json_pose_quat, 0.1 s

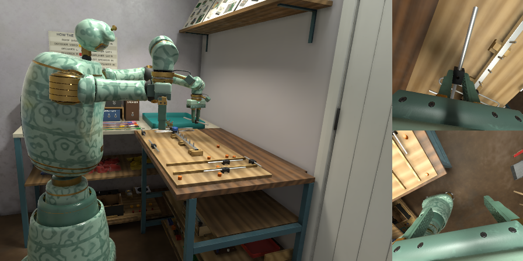R 410 -389 272, 0 0 -100, 0 -100 0, 110. L 632 346 138, 1 -1 -100, -87 -49 0, 21. Base. Camera 388 -1213 440, 16 96 -23, 99 -15 6
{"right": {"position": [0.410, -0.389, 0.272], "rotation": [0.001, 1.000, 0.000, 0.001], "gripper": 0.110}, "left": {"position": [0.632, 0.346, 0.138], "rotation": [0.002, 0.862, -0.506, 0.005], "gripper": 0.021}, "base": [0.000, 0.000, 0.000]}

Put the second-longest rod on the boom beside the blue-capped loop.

{"right": {"position": [0.412, -0.390, 0.271], "rotation": [0.000, 1.000, 0.000, 0.000]}, "left": {"position": [0.633, 0.345, 0.138], "rotation": [0.001, 0.862, -0.506, 0.004], "gripper": 0.000}, "base": [-0.015, 0.002, 0.048]}
